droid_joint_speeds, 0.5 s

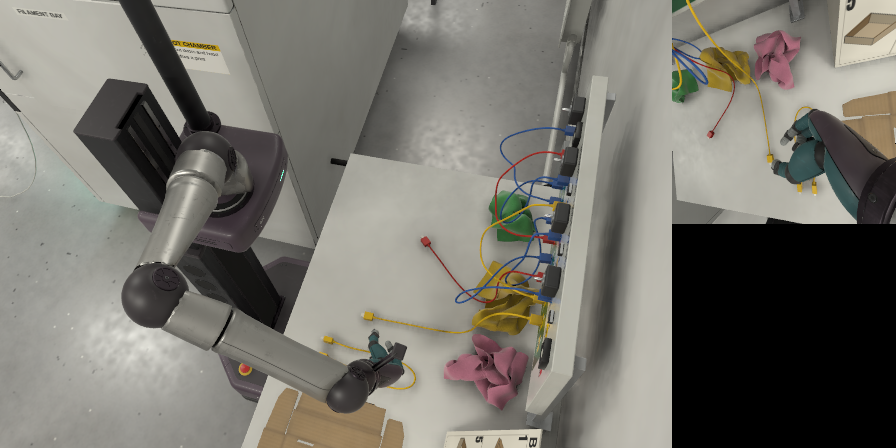R joints 73 73 51 84 -25 58 17, 454 -185 145, -37 78 -50, 65 -16 -74, 14, tips 15 27 125, 15 67 125, 7 43 74, -10 40 66, -21 39 60. Torso joints 807. Base. Camera 635 -531 1276, -27 45 -85, 94 30 -14

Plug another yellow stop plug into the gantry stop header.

[0.15, 0.29, 0.19, -0.06, -0.20, 0.16, -1.02, 0.85, 0.000, 0.000, 0.000, 0.000, 0.000, 0.000, 0.000, 0.000, 0.000, 0.000, 0.000, 0.000, 0.000, 0.000, 0.000, 0.001, 0.000, 0.000, 0.000]
